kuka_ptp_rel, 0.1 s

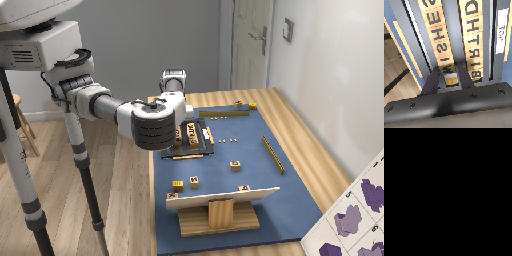R joints 40 94 -94 142 -91 84 -5, 500 153 39, 0 0 -100, 96 29 0, 37. Torso joints 656. Base. Camera 744 -839 677, -16 85 -50, 98 18 -3

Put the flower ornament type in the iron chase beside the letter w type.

PTP_REL {A1 0.02, A2 0.12, A3 0.34, A4 0.01, A5 0.34, A6 0.11, A7 -0.02}
GRIP(43.9)
